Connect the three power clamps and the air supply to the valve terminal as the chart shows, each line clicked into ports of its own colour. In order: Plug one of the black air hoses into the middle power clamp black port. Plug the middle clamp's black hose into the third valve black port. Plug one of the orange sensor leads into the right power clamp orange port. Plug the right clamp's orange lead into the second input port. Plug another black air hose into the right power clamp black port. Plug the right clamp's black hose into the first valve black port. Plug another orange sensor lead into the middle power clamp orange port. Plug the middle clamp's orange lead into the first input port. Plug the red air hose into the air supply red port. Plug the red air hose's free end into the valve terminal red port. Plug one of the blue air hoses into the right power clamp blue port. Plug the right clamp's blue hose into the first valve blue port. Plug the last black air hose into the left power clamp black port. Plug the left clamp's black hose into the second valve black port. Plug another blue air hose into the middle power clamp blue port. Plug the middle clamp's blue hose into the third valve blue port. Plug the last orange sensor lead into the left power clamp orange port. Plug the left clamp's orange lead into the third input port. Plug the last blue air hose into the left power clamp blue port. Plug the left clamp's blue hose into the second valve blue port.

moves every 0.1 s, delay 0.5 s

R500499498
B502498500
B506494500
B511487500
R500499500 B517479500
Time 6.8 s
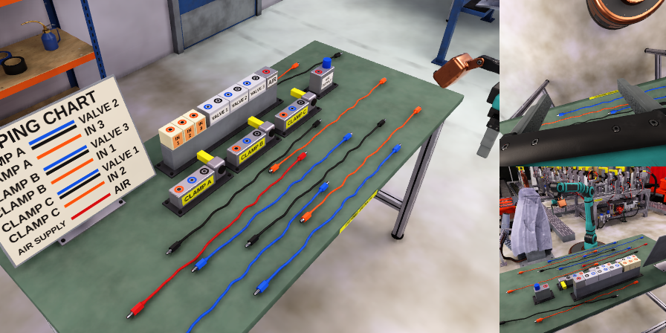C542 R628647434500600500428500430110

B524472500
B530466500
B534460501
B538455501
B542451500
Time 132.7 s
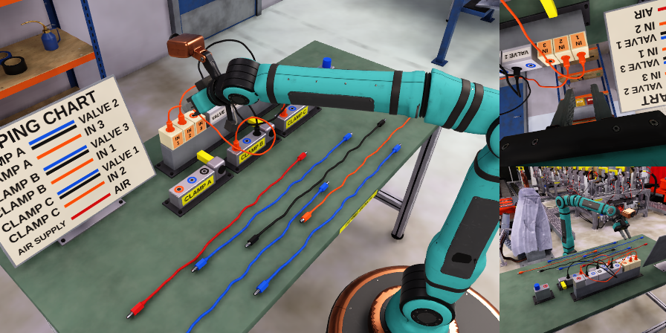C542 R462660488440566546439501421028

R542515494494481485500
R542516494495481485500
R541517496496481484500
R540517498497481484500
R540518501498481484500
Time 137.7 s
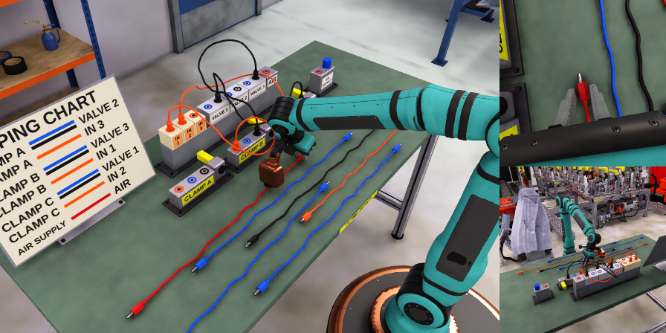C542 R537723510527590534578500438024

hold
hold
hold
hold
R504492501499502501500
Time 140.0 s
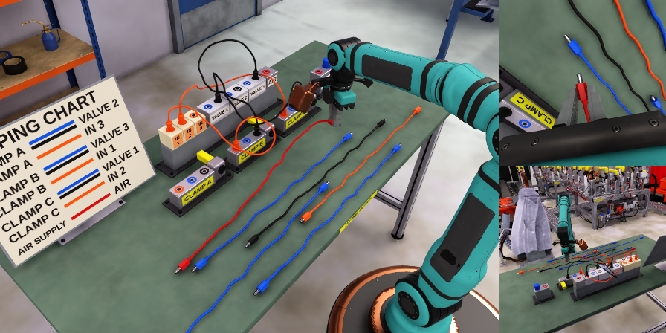C542 R564704531493600497532500405017

R514485538501519517500
R511485538502520517500
R509485539503519517500
R505486540504519517500
R502487540505519517500
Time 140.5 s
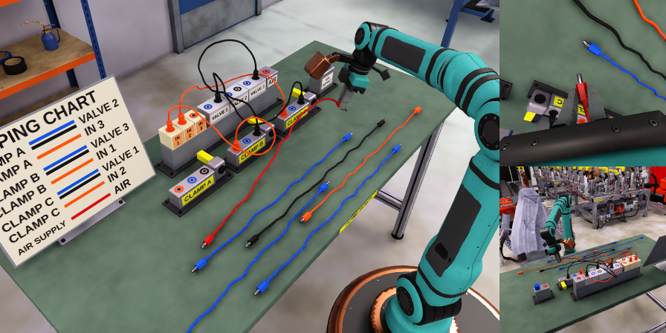C542 R571698547469595498505500400017

R499487540505520517500
R498488540506520517500
R497488541507520517500
R497488541509519516500
R496488541510519516500
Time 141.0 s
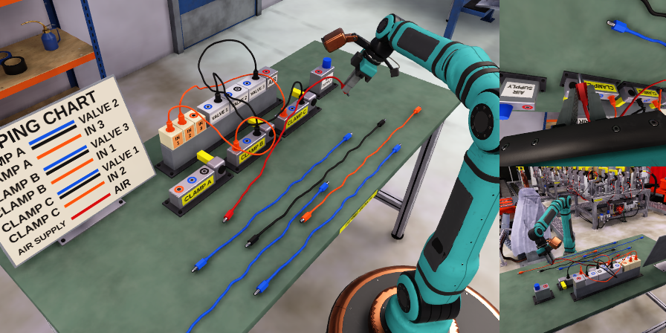C542 R575692563448585511479500402017

R493490542511519516500
R486495545512517516500
R479501547512515516500
R471509545511511514500
R467514540509507511500
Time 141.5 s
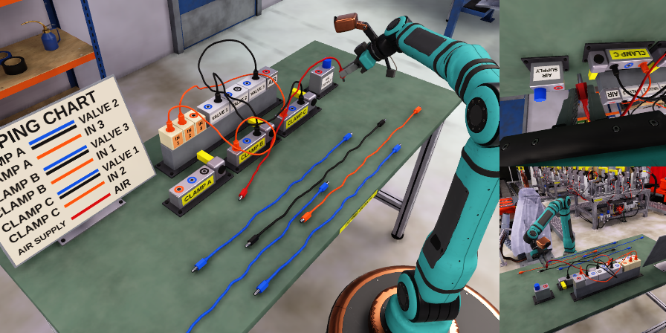C542 R574688580436569533453499412017

R471514530507504507500
R478510520
R487505510
hold
hold
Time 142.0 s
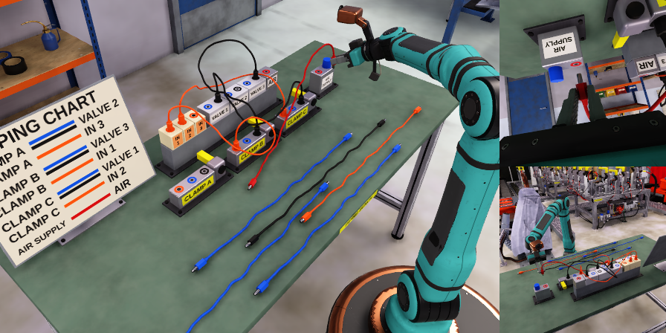C542 R567688598433549556436499423017

hold
hold
hold
hold
R499498498
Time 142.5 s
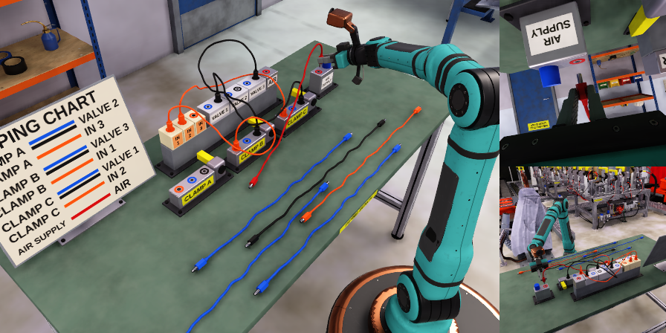C542 R560692606432543560434500425017

hold
hold
hold
R500506498
R499513498
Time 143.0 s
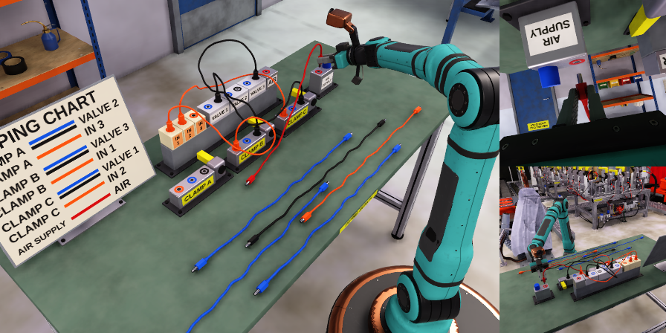C542 R559692606432543560434500425017

R499516498
R499512498500500501500
R500508498
R501505498
hold
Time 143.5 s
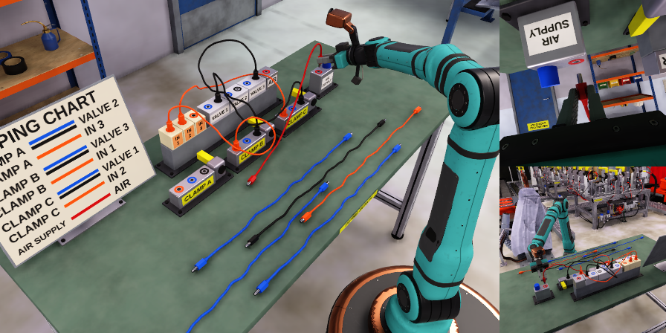C542 R559692605432543560434500425017

R500503499
R499501498
hold
hold
hold
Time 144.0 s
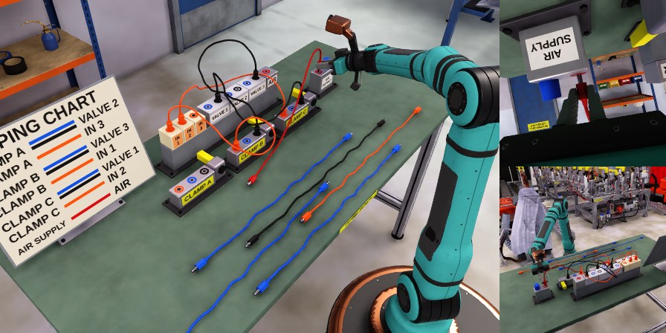C542 R559697605432542560434500425017

R499504498
R499509498
R499513498
R499512498
R499511498
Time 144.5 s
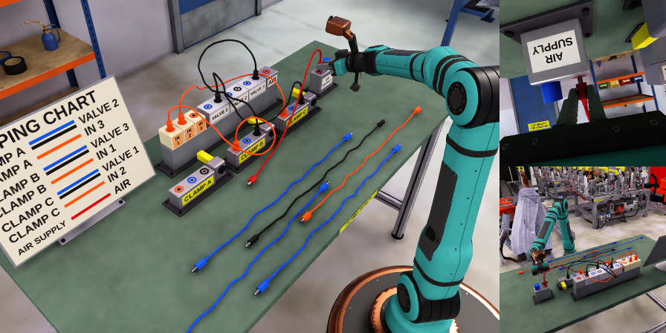C542 R559698605432542560434500425017

hold
hold
hold
R499502498
R499498498
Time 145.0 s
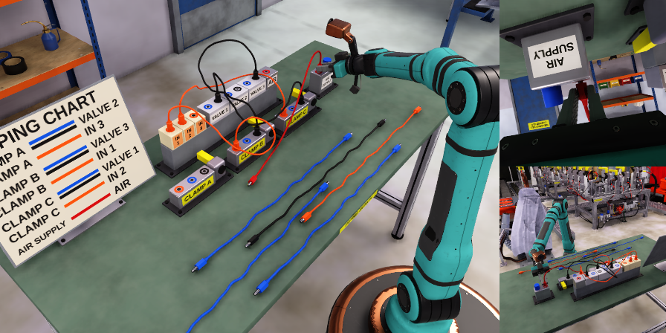C542 R559700605432541560434500425017

R499497498
hold
hold
hold
R499497498500500500515
R499497498500500500512
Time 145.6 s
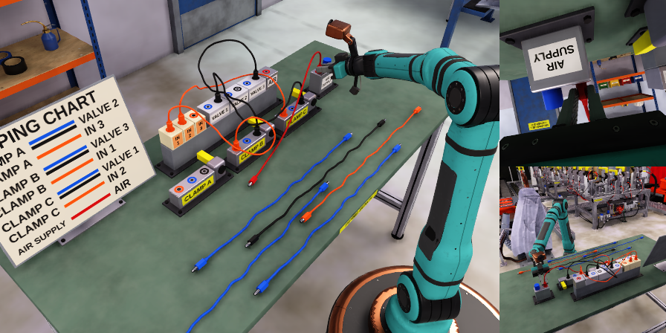C542 R559700606432542560434500425017

hold
hold
R503495497
R506490493
R514480486499500499500
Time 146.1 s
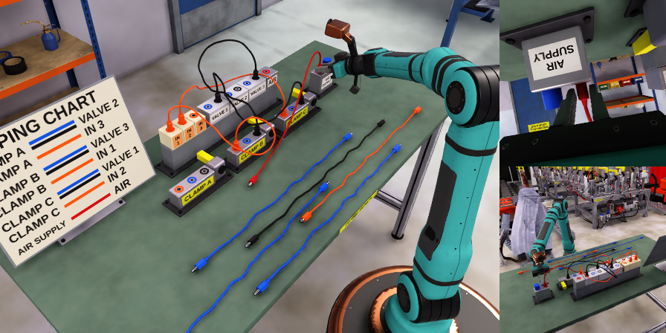C542 R559700605432543560434500425029

R522468478498500497500
R529458469496500495500
R532453462493501492500
R527457454490504490500
R517467447488508487500
R504479442487513486500
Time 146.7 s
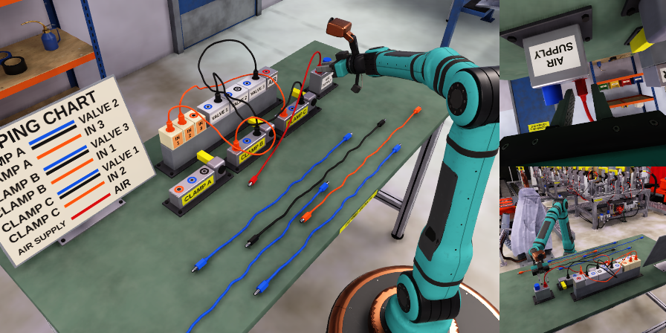C542 R561697603432543559434500425029

R492490439486516486500
R484498438486517488500
R479503438486518489500
R478505438486518490500
R477506438485519490500
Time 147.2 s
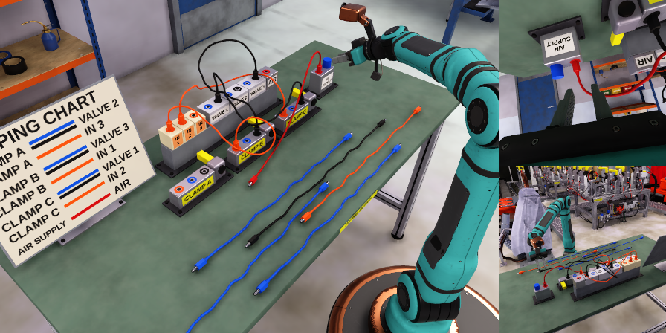C542 R572681587441558557430499428029

R477507438485519491500
R477507438484519492500
R477506438484519493500
R476506438483518494500
R475506439483518495500
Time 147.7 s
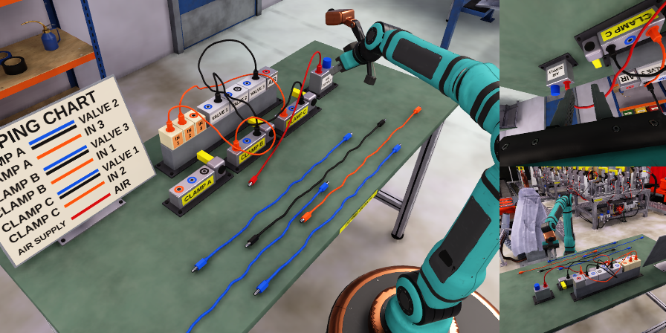C542 R565681562465576555415500447029

R473505440482518496500
R470504441482519497500
R467503442482519498500
R465502443481518499500
R463500444481518500500
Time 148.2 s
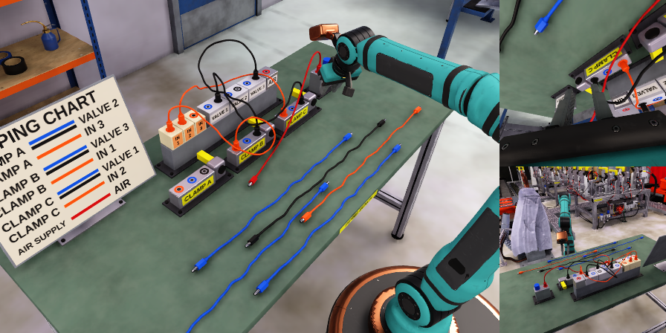C542 R555685537487590543404500471029

R462499445481518501500
R461500445481518501500
R461500445481518502526
R461500446481518503500
R460502449481518505500
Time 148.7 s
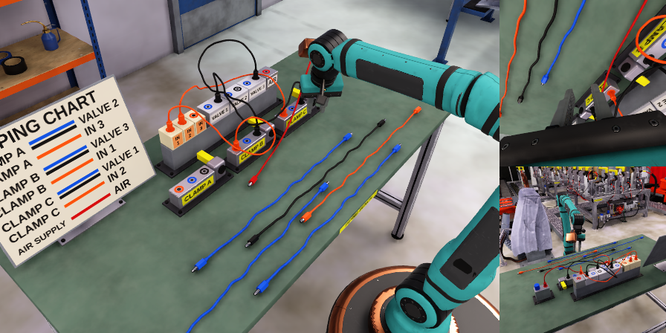C542 R543686514499597522400500496029

R460505453482518506500
R460511461482518507500
R460519473482519507500
R459529485482519508500
R458539497483519509500
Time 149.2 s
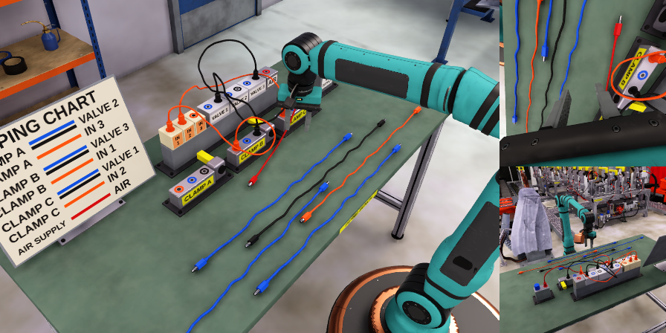C542 R527686493500600498402500522055

R461546504485517509500
R466548508488515509500
R475543508491511507500
R483533506494508506500
R491521504
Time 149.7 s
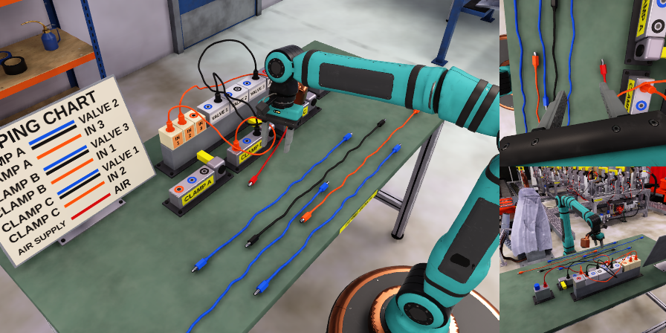C542 R511693480488596477411500546055

R495510502
hold
hold
hold
hold
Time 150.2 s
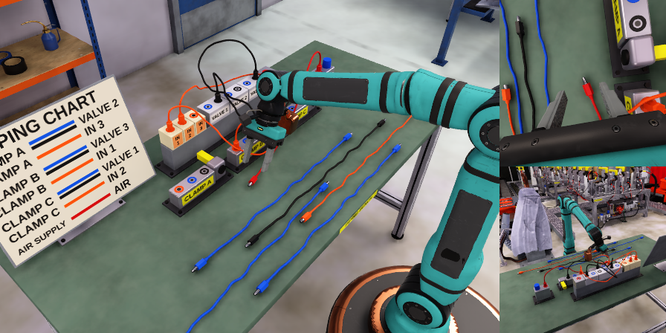C542 R500711482475591466421501561055

hold
R501499500
R502500500
hold
hold
R501499500
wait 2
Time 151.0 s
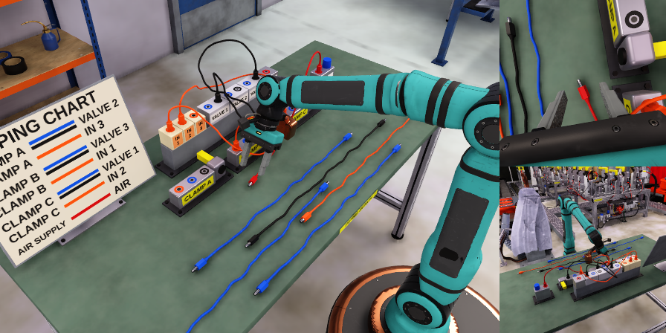C542 R499713483473590466421500562055

R502503500500500500473
R503507501
R504513501
R503517501
R503518501
R502517500
R502515500
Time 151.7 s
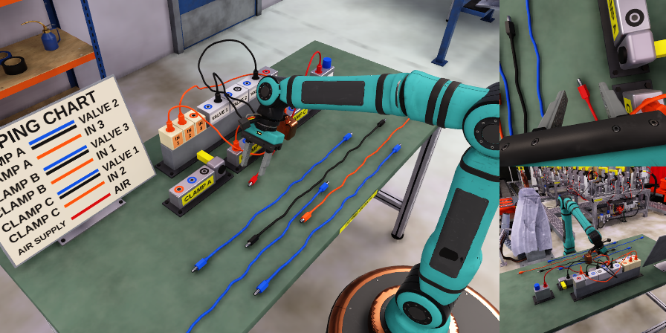C542 R499714483473590466421500562031

R501513499500500500500
R500509500
R500506500
hold
R501501499
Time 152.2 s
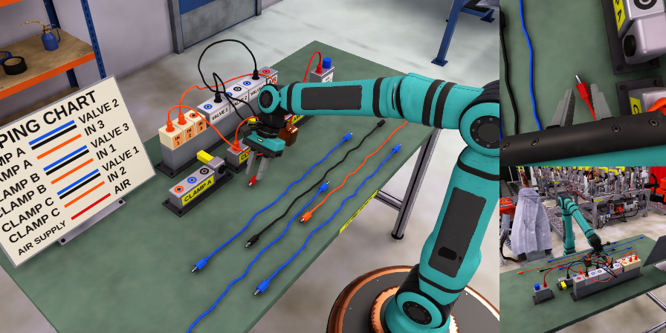C542 R500721484473590466421500562028

hold
R501499499500500500472
hold
hold
hold
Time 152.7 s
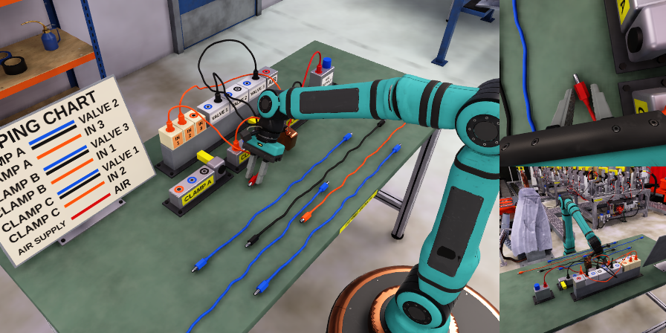C542 R500724484473590466421500561028

hold
hold
hold
hold
R501498499
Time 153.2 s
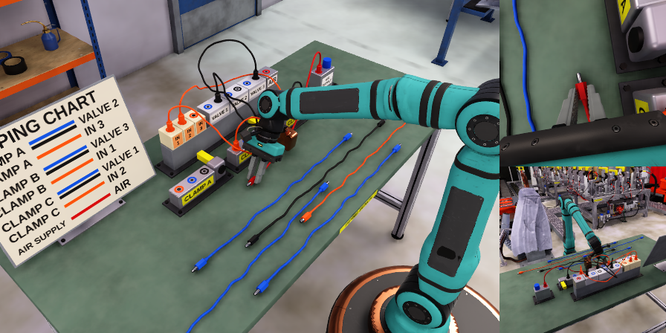C542 R500724484473590465421500561017

R504492497
R507483495501499500500
R511467491502498499500
R514452488504495498500
R514440488506492495500
R512433489509488494500
R507432493511485492500
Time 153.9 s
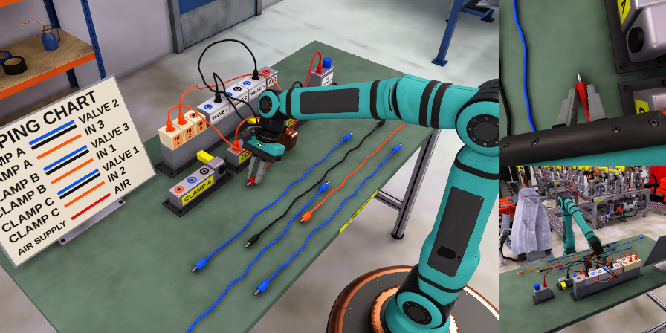C542 R500723483473590465421500562017

R504432496513483492500
R502433498515483492500
R501434499516483493500
R501434500516482493500
R501436501516482494500
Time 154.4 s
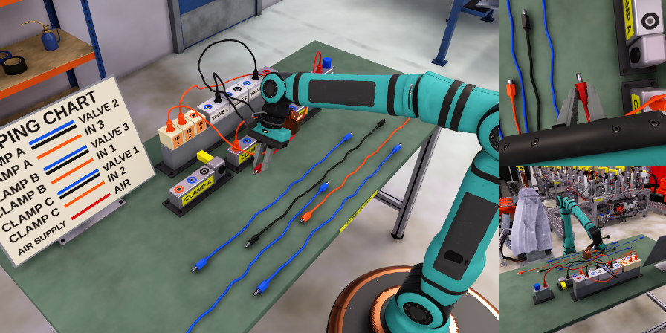C542 R505703479481594471416500554017

R501439504516482495500
R503445509517482496500
R505454518517482497500
R507464528517482498500
R509475539517483499500
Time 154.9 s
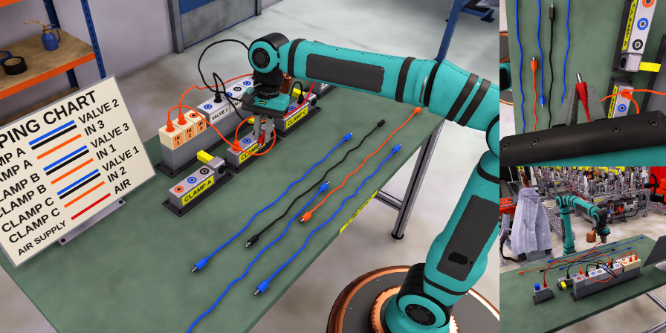C542 R506676479496599489405500532017

R512485549518483500500
R514491556518483501500
R515496560518482502500
R515498562518482502500
R515499563518482503500
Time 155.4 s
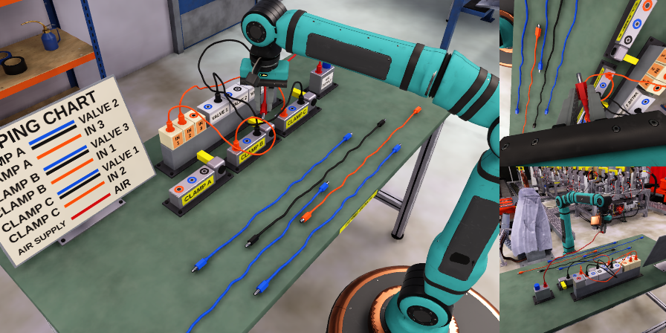C542 R507657485501599512400500507017

R515499563519482504500
R515499563518482506500
R516499563518482507500
R516499563517483507500
R516499563517483508500
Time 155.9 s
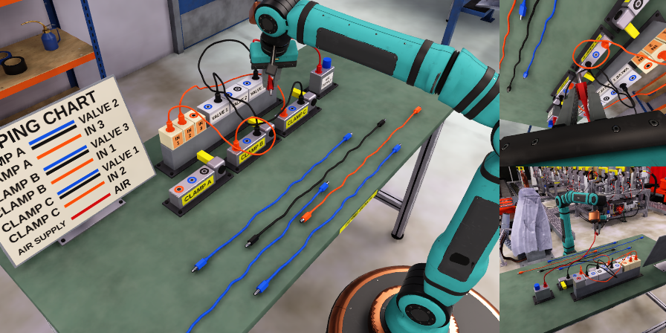C542 R512654508494594534402500482017

R515500563517483509500
R515500563516482510500
R515501562516482510500
R514503561515483511500
R512508558515484512500
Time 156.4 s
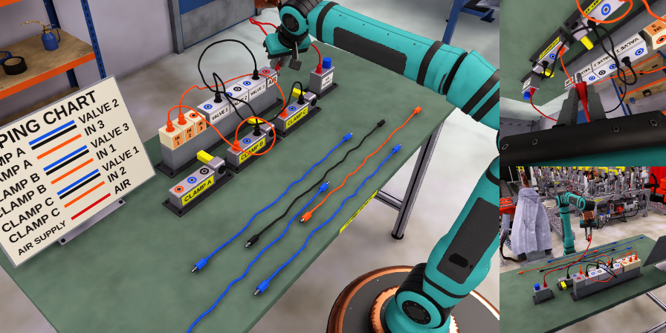C542 R517654533476583551409500458017

R506516553514485513500
R499524547514487513500
R490534541512491512500
R481542538511494511500
R475545534508497508500
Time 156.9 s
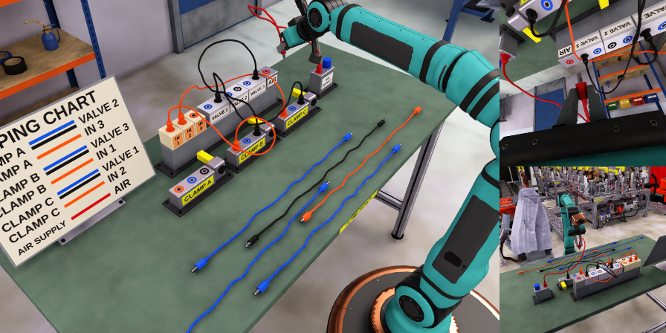C542 R522654558453567558423500437017

R473544530506498506500
R476534522
R482524515502500502500
R489513508
hold
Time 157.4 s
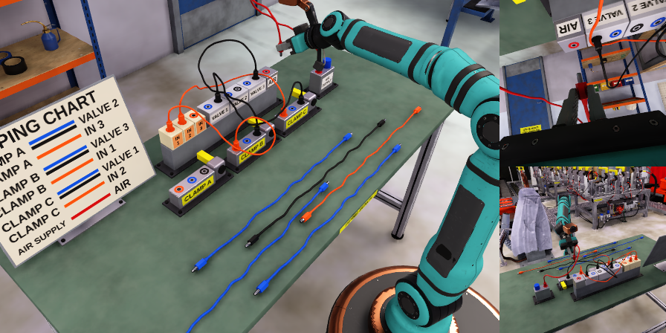C542 R519667576434547559434499425017

hold
hold
hold
hold
hold
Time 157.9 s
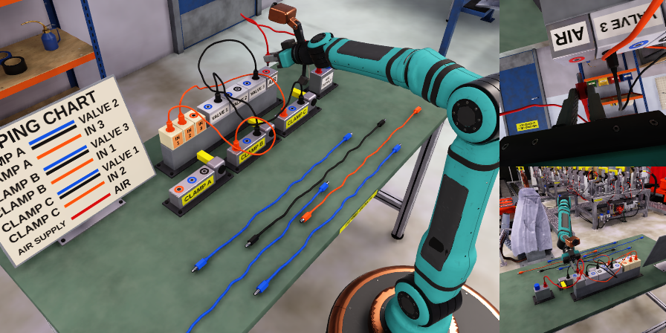C542 R511679584432542560434500425017

R500498498
hold
hold
hold
hold
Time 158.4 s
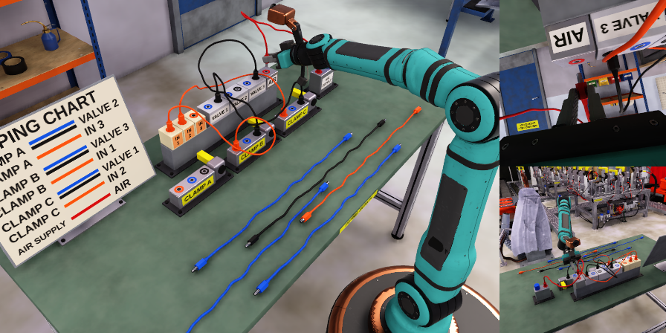C542 R511679584432542560434500425017

hold
R500506499
R500513499
R500516499
R500513499
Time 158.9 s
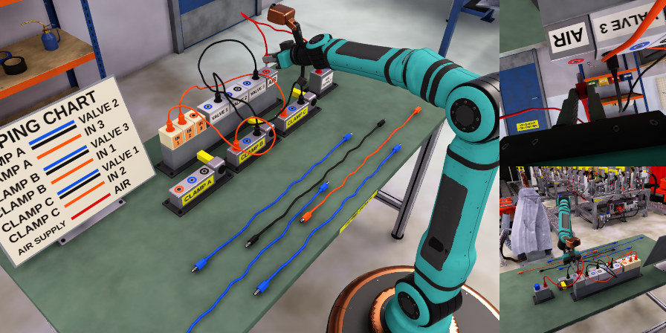C542 R511679584432542560434500425017

R500508499
R500506499
hold
hold
R501500498
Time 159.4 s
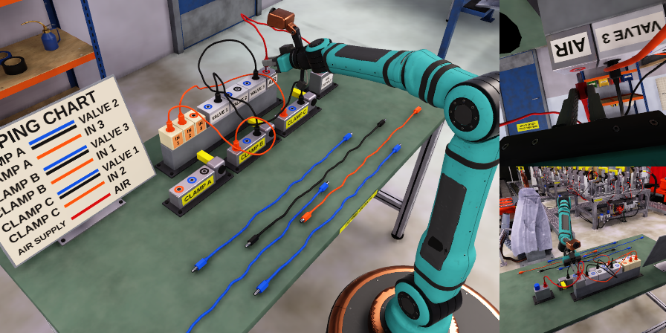C542 R511683584432542560434500425017

hold
hold
R501505498
R501510498
R501513498
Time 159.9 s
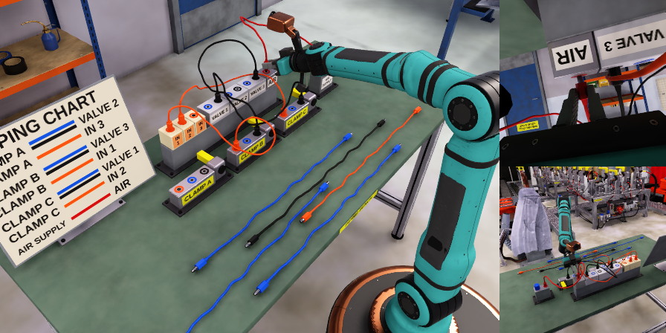C542 R510685584432541560434500425017

R501513498
hold
hold
hold
hold
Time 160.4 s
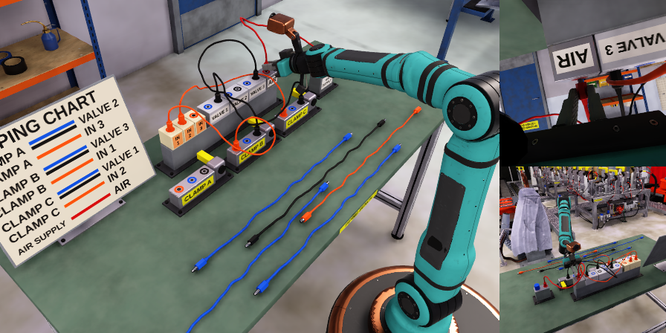C542 R510687584431541560434500425017

R500502499
R500498499
hold
hold
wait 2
R501498498
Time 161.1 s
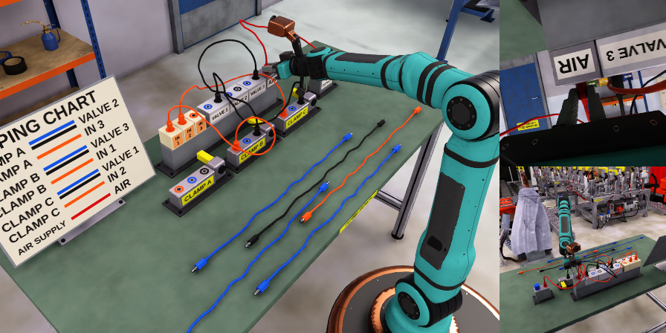C542 R511688584431540561434500425017

R501498498500500500515
R501498498500500500511
hold
hold
R502495498
R505489494
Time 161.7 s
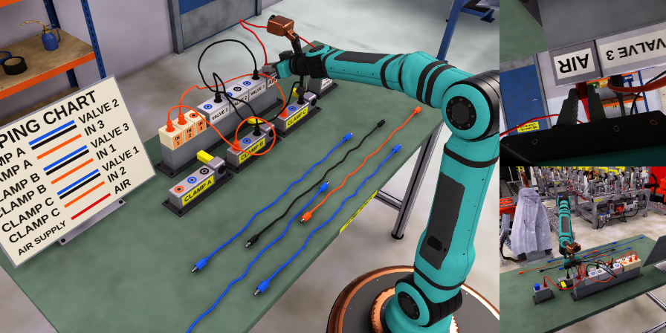C542 R510688584432542560434500425017

R512477488499500499500
R521464480498500498500
R527454475496499495500
R529450473494499492500
R530451473491499489500
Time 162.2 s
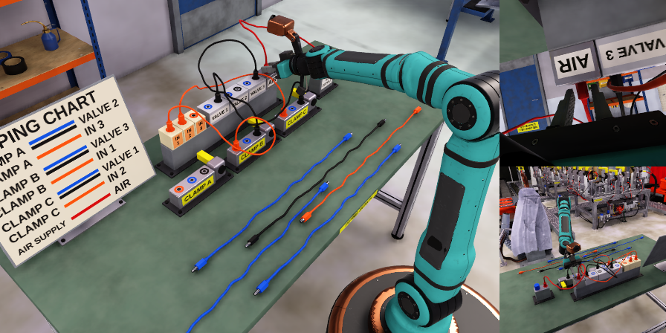C542 R511687584432542560434500425028

R530455474488499486500
R532460474486497483500
R532470475485493482500
R532481476486489481500
R532493477488485483500
